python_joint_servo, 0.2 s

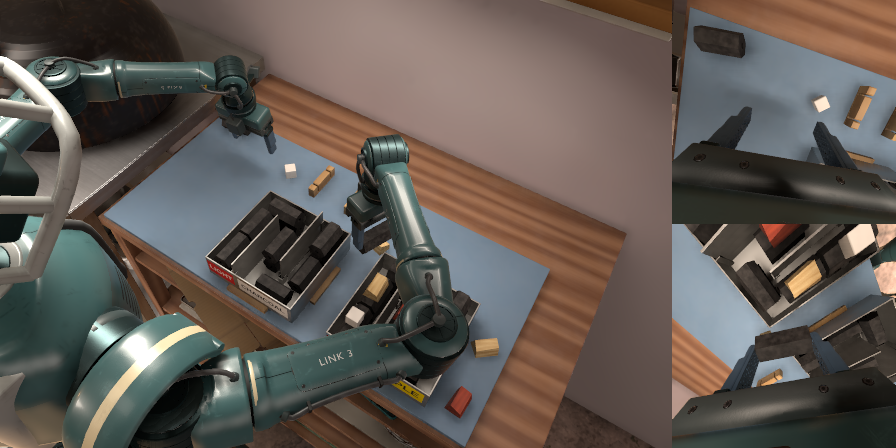R joints 82 41 -81 86 -97 93 -23, 525 -222 157, 1 0 -100, -92 38 -1, 70. L joints 87 23 -97 65 -99 74 -132, 619 153 118, 20 3 -98, 8 -100 -2, 87. Torso joints 460. Base. Camera 5 -464 944, 50 32 -80, 55 -83 1
right.servo_j([1.425, 0.713, -1.418, 1.498, -1.690, 1.617, -0.403])
right.gripper.move(0.070)
left.servo_j([1.512, 0.397, -1.685, 1.128, -1.726, 1.298, -2.300])
left.gripper.move(0.087)
torso.move(0.460)
base.move(0.000, 0.000, 0.000)

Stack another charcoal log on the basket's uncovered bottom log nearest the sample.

right.servo_j([1.419, 0.712, -1.418, 1.641, -1.682, 1.628, -0.381])
right.gripper.move(0.064)
left.servo_j([1.490, 0.439, -1.680, 1.047, -1.745, 1.220, -2.390])
